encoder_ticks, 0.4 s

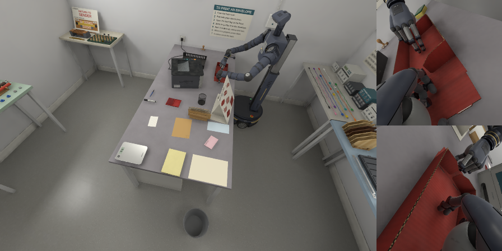R joints 33 30 -53 92 61 -55 -53, 512 -65 17, 28 0 -96, 5 100 1, 88, tips 15 -5 124, 24 99 125, 7 99 125, -9 41 66, -21 39 60. L joints 43 41 -60 72 102 -63 -81, 513 191 -1, 0 -10 -100, 2 100 -10, 29, tips 16 -16 107, 16 -77 108, 6 -44 75, -10 -40 66, -21 -39 60. Torso joints 709. Base. Camera 626 1927 1189, 8 -61 -78, -98 -21 6
2426,2395,1450,3100,2747,1426,1449,88,15,-5,124,24,99,125,7,99,125,-9,41,66,-21,39,60,2541,2511,1361,2864,3213,1328,1124,29,16,-16,107,16,-77,108,6,-44,75,-10,-40,66,-21,-39,60,709,0,0,2048

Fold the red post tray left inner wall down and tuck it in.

2430,2385,1433,3080,2719,1409,1457,73,15,-5,124,27,84,127,7,99,125,-9,41,66,-21,39,60,2544,2497,1358,2861,3207,1331,1134,28,16,-17,106,16,-77,108,6,-44,74,-11,-40,66,-21,-38,59,708,0,0,2048
